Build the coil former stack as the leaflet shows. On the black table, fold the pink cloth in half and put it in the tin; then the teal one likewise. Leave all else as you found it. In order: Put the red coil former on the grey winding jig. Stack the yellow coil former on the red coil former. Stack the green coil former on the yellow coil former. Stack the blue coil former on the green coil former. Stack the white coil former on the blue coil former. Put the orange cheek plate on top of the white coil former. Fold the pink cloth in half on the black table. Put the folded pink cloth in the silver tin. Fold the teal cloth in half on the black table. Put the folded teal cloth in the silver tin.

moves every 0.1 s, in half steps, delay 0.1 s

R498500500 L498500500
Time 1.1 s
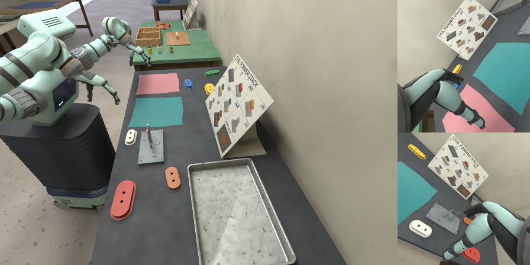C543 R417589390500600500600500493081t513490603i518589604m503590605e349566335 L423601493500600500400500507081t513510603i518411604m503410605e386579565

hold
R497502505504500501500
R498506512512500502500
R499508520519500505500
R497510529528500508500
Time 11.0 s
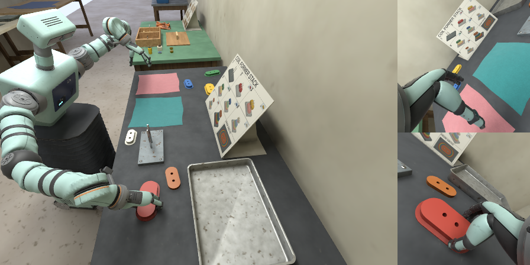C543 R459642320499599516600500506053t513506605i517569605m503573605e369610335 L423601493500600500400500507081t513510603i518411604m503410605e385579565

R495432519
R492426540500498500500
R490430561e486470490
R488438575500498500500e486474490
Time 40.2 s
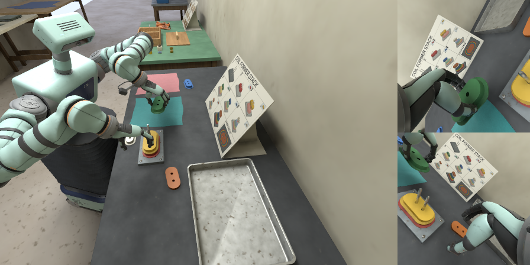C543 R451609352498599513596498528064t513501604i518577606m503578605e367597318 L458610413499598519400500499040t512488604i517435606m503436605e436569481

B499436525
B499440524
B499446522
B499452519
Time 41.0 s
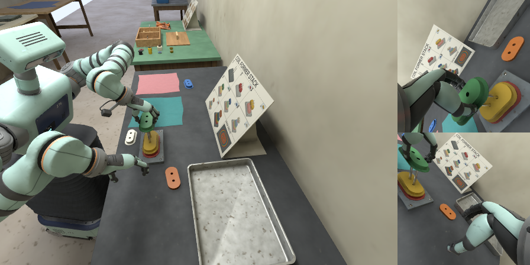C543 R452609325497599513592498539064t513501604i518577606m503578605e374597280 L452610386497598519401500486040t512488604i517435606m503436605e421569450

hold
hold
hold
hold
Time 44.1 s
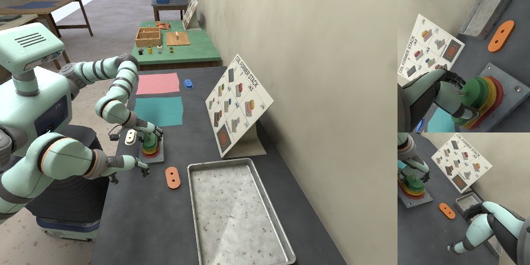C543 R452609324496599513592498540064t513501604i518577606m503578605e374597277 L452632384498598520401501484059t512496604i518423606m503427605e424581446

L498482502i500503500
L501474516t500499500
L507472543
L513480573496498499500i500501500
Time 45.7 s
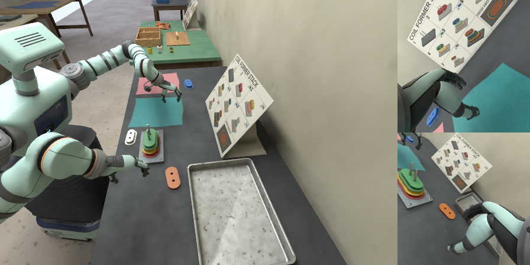C543 R452609325497599513592498540064t513501604i518577606m503578605e374597277 L467628453498599510402500480054t513494604i518427605m503427605e409587508

L519504604496498499500
L521504602
L521502604498498498500
L521504604496498499500
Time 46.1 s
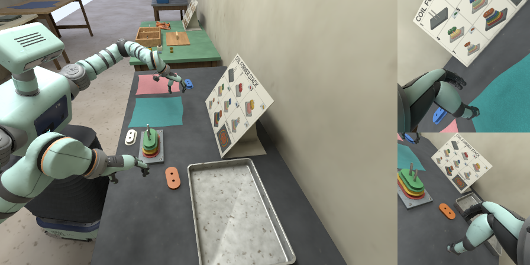C543 R452609325497599513592498540064t513501604i518577606m503578605e374597277 L472629476499600507402500479054t513494604i518427605m503427605e397588520

L521504604496498499500
L519504604496498499500
L519502602498498498500
L519502604498498498500
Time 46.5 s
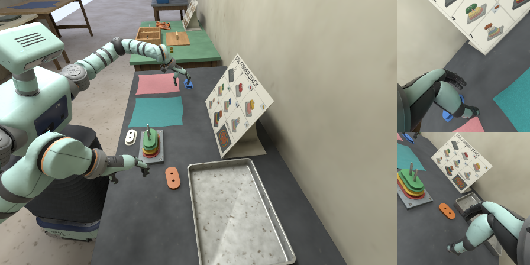C543 R452609325497599512592498540064t513501604i518577606m503578605e374597277 L477629499499600503402500478054t513494604i518427605m503427605e388588525

L521504604496498499500
L520510598
L516520587498498498500
L511524563
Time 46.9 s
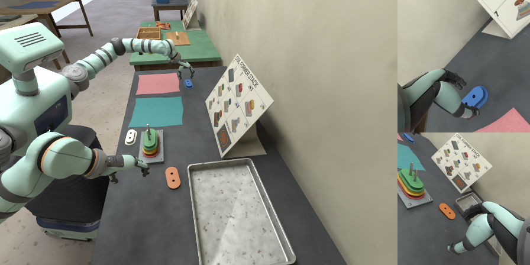C543 R452609325497599512592498540064t513501604i518577606m503578605e374597277 L482631521499600500403499477054t513494604i518427605m503427605e386589527

L505524532
L500518510
L498512500
L498506500
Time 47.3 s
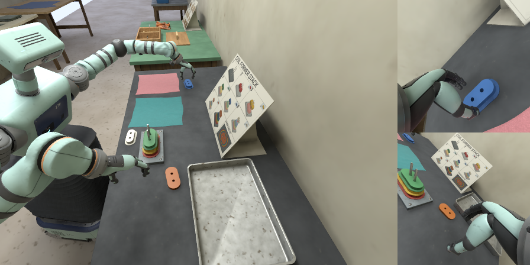C543 R452609325497599512592498540064t513501604i518577606m503578605e374597277 L483636528499600500403499477054t513494604i518427605m503427605e387591527

L500504500500500498500
hold
L498500498
hold
hold
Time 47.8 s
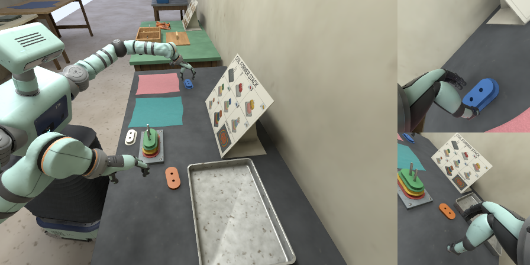C543 R452609325497599512592498540064t513501604i518577606m503578605e374597277 L483637528500600500403500476054t513494604i518427605m503427605e387591527

L498512500
L498524502t500497500i500502500m500503500
L498526502t500495500i500504500m500505500
L498524502t500495500i500504500
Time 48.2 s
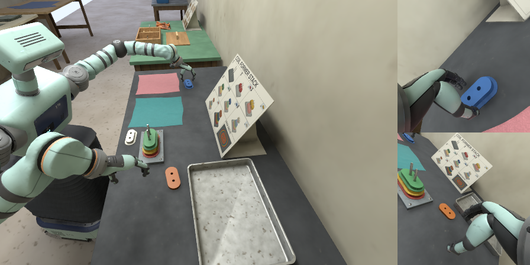C543 R452609325497599512592498540064t513501604i518577606m503578605e374597277 L483640528500600500403500476052t513493604i518428605m503428605e387592527

L498516500t500495500i500504500m500505500
L498510500t500496500i500505500m500505500
L498506498t500496500i500505500m500505500
L500506498t500496500i500505500m500505500
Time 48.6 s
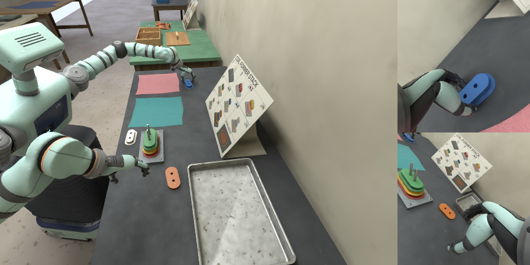C543 R452609325497599512592498540064t513501604i518577606m503578605e374597277 L483643528500600500403500476041t513487604i518433606m503434605e387593527

Lt500496500i500505500m500505500
L498504500t500496500i500505500m500505500
Lm501501500
Lt501486497i500510498m501504499
Lt502476494i500516496m501507498
Lt502473492i499519495m500509498
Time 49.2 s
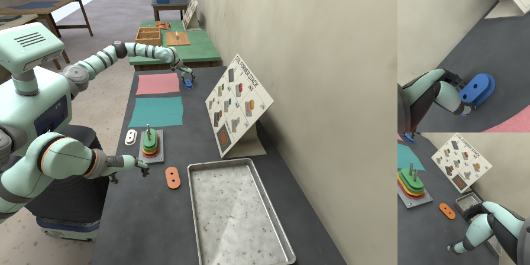C543 R452609325497599512592498540064t513501604i518577606m503578605e374597277 L484643528501600500403501476034t513483604i518436606m504438605e387593527

L498502498t502473492i499521494m500510497
L498492498
L497478496
L491464475500502500500
L485458446
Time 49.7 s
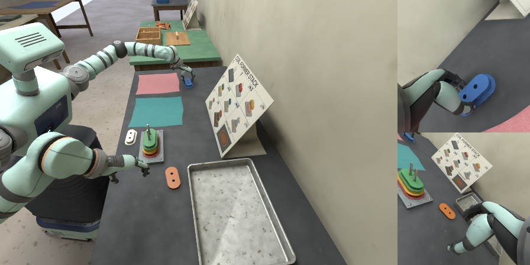C543 R453609325496599512592498540064t513501604i518577606m503578605e374597277 L483640527500600500403500477034t512483604i518437606m503438605e387593527

L480462422
L477472409500502500500
L476476405
L476476403498502502500e511490492
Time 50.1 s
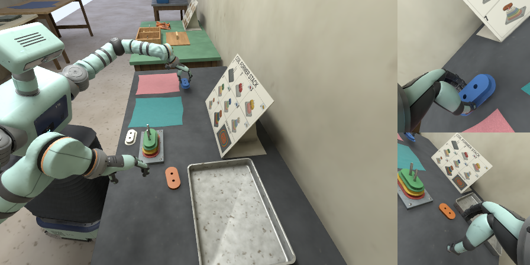C543 R452609325496599512592498540064t513501604i518577606m503578605e374597277 L479633510501600500402501478034t512483604i518437606m503438605e385589528

L475474401e518490488
L475474401498502500500
L475476401
L476476403500502500500
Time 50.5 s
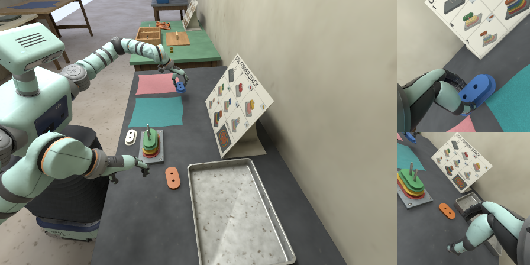C543 R452609325496599512592498540064t513501604i518577606m503578605e375597277 L474628488500600500402500479034t512483604i518437606m503438605e388588526

L476476403500504500500
L476476403
L474476401
L474476401498502502500
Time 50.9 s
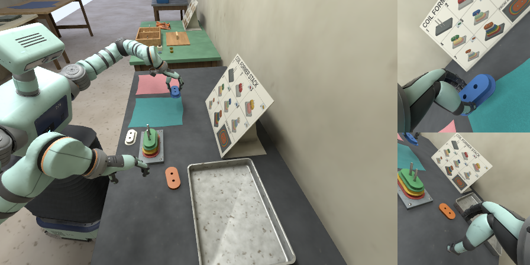C543 R452609325497599512592498540064t513501604i518577606m503578605e375597277 L469622467501600500402501480034t512483604i518437606m503438605e396587520

L476476403
L476476403500502500500
L476476403t504473491
L474476403498502500500
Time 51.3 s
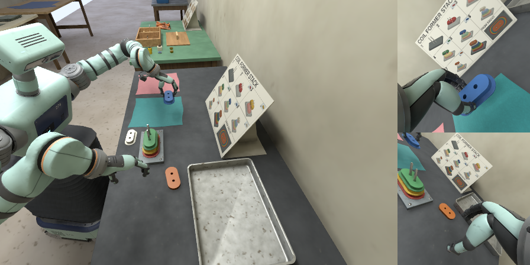C543 R452609325496599512592498540064t513501604i518577606m503578605e374597277 L464617445500600500402500482034t512483604i518437606m503438605e407585510

L474476403498504500500
L476478403
L476482403
L474486401500502500500
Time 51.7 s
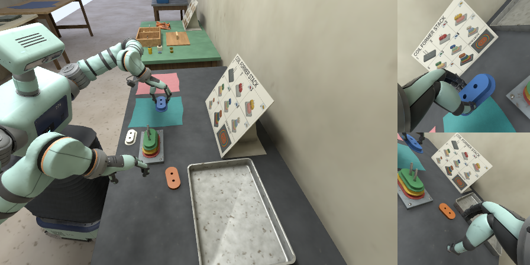C543 R452609325496599512592498540064t513501604i518577606m503578605e375597277 L459612423500600500401500483033t513483604i518436606m503438605e417579494

L474490401
L474494403498502498500
L477496409498504498500
L480498420
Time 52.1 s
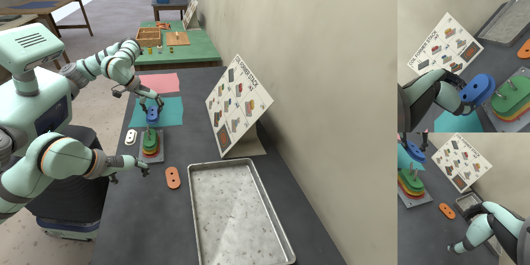C543 R452609324496599512592498540064t513501604i518577606m503578605e375597277 L453610401500600500401500485033t513483604i518436606m503438605e421573474

L485500446
L490500471
L494500489
L497500496
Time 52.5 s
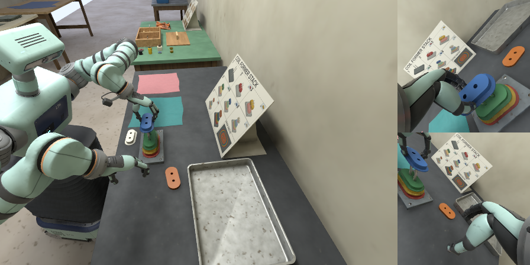C543 R452609324497599512592498540064t513501604i518577606m503578605e375597277 L451610390500600500401500485033t513483604i518436606m503438605e422571462

L498500498
L498500498
hold
hold
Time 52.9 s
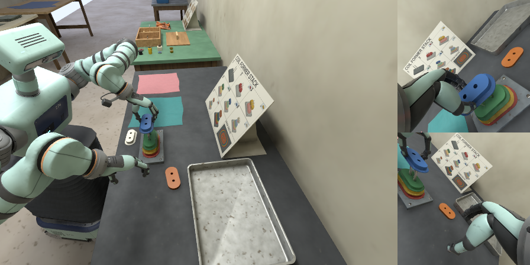C543 R452609324497599512592498540064t513501604i518577606m503578605e374597277 L451610390500600499401500486033t513483604i518436606m503438605e422571461

hold
hold
hold
L496500503
L497500505
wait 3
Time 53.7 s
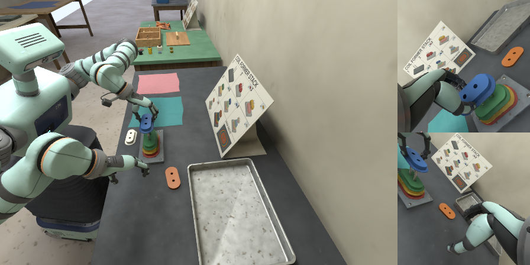C543 R452609324497599512592498540064t513501604i518577606m503578605e374597277 L451610390500600499401500486033t513483604i518436606m503438605e422571462

L498508500
L498518500498500500500
L498522500
L498522500
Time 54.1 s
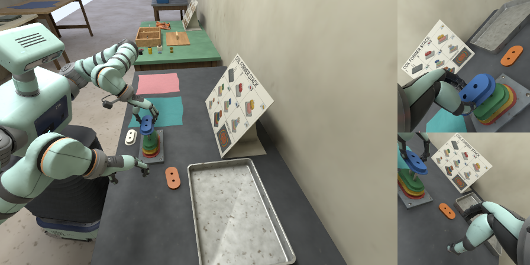C543 R452609324497599512592498540064t513501604i518577606m503578605e374597277 L451613390500600499401500485033t513483604i518436606m503438605e422572462

L496524503
L498528502
L498538500e511530502
L498548500e512536500
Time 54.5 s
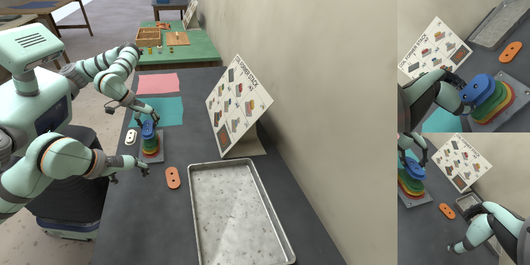C543 R452609324497599512592498540064t513501604i518577606m503578605e374597277 L451619390500600499401500486033t513483604i518436606m503438605e423575462

L498540502e509528502
L498528502t502480495i500516496m500507498
L498516500t501493499i500505499m500502499
L498506500t500501500i500499500m500499500
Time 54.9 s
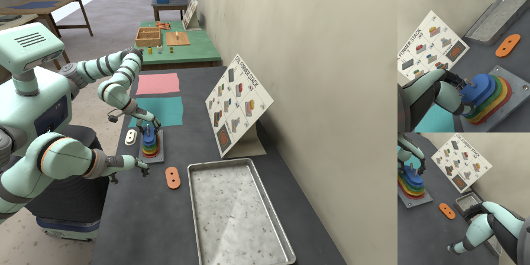C543 R452609324497599512592498540064t513501604i518577606m503578605e374597277 L451627390500600498401500486034t513483604i518436606m503438605e425580462

Lt500501500i500498500m500499500
Lt500502500i500497500m500498500
Lt500502500i500497500m500497500
Lt500506500i500494500m500494501
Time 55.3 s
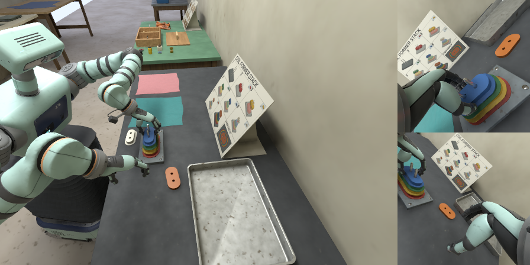C543 R452609324497599512592498540064t513501604i518577606m503578605e374597277 L451627390500600499401500486038t513486604i518434606m503436605e425581462

Lt500508500i500493500m500489501
Lt500506500i500495500m500488501
Lt500503500i500499500
R497500505t500506500i500497499m500495500 L498496502m500500499
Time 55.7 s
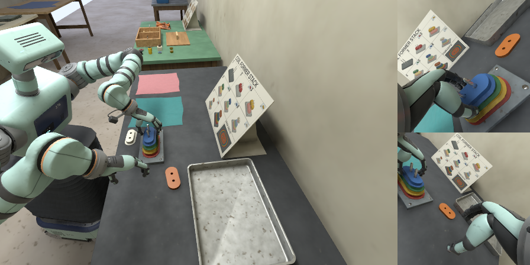C543 R452609324496599513592498540064t513501604i518577606m503578605e374597277 L451628390500600499401500486053t512493604i518428606m503426606e425581462

R491504516500502500500t500507500 L498484502m500504500
R485510536498504498500i500496500m500495500 L498472511
R476516562496506499500t500501500i500499500m500499500 L498464531500504498500
R470520582496510499500t500506500i500495500m500498500 L500462557500508500500
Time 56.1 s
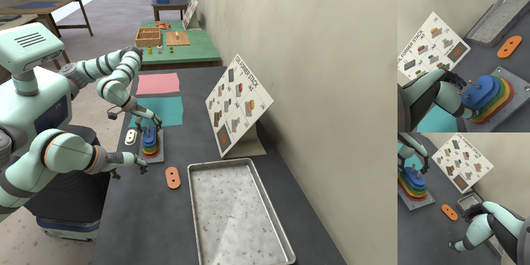C543 R450611330497599511593498538053t513507604i518574605m503573605e374597277 L451623392500600499401500486052t512493604i518429606m503428605e425579463

R466524593496510499500t500502500i500499500m500499500 L500468582500512500500
R463526599496510499500t500504500i500498500 L501474594502514500500
R461528600496512499500t500499500i500499500m500498500 L502476598502514502500e475516597
R461528600496512501500 L502478598502514502500
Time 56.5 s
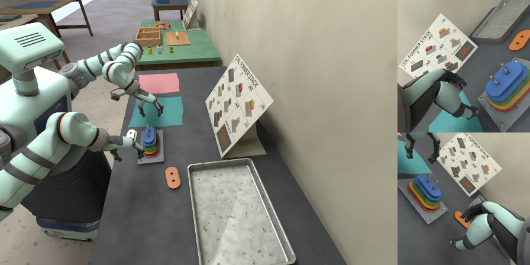C543 R443616350499600508595499530049t513510604i518571605m503572605e380596280 L451616409500600499400500496052t512493604i518429606m503429605e421577481

R461526600496510501500 L502478598502514500500
R463526599496510499500i500499500 L501476594500512500500
R463526598498512498500 L499478586500512500500
R463526598498512500500 L500484571502510500500
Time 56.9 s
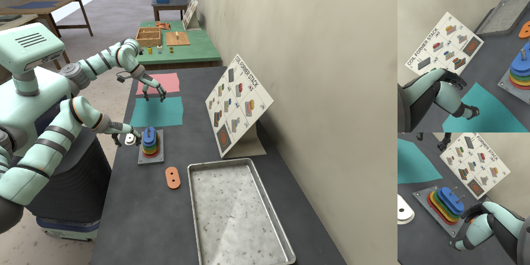C543 R435623372500600504598499522048t513509604i518570605m503570605e394594291 L452611430500600499400500506052t512493604i518429606m503429605e412581502

R461528598496512501500 L500488549502506500500
R464532593496510501500e556482601 L499494527
R468538582496508501500e545492597 L498498511500502502500
R476540562498508500500e532502575
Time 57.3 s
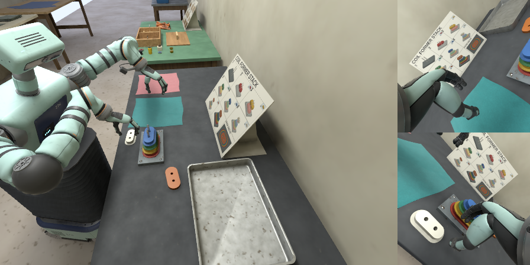C543 R428629393500600500599500514048t513509604i518570605m503570605e407589312 L452609440500600500401500510052t512493604i518429606m503429605e405582511

R486532531e516512538
R493522507
R498512500
R498508500
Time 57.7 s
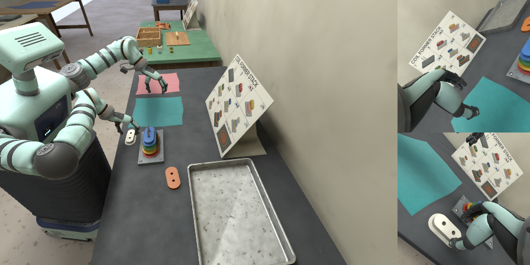C543 R425636399500600500599500511048t513509604i518570605m503570605e412590322 L452609440500600500401500511052t512493604i518429606m503429605e404582512

hold
hold
R498500498
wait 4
L498500498
hold
hold
R498514500
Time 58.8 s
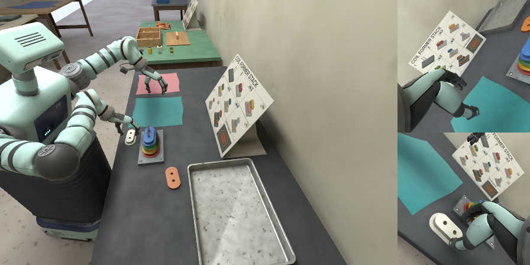C543 R425636399500600500599500511048t513509604i518570605m503570605e412591322 L452609440500600500401500511052t512493604i518429606m503429605e404582511

R498526500t500503500i500497500m500497500 L498500498
R498528500t500505500i500495500m500495500 L500500498
R498524500i500495500m500495500
R496518499t500505500i500495500m500495500
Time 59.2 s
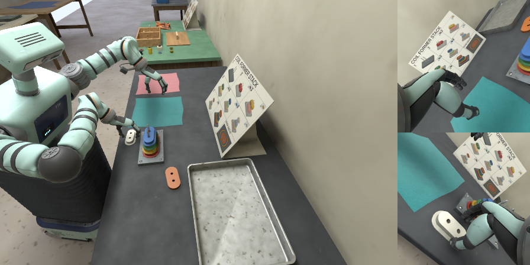C543 R425641399500600500599500511044t513511604i518567605m503568605e412594323 L452609440500600500401500511052t512493604i518429606m503429605e405582511

R496510499t500504500i500495500m500495500
R498506500t500504500i500495500m500495500
R500506500t500503500i500495500m500495500
Rt500500501i500495500m500501500
